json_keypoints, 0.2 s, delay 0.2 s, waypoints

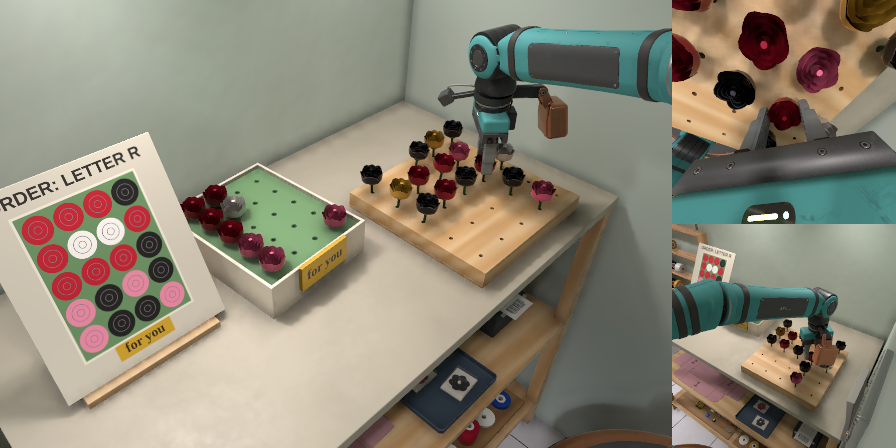R 645 -148 884, -4 -4 -100, 76 -65 0, 41. Camera 71 706 1515, 60 -50 -63, -63 -77 1
{"arm": {"points": [649.6, -142.9, 1003.4, 622.0, -127.9, 883.6, 668.4, -167.2, 883.4]}}

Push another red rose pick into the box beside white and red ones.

{"arm": {"points": [649.6, -141.0, 1063.7, 624.0, -127.6, 943.8, 667.3, -164.0, 943.9]}}
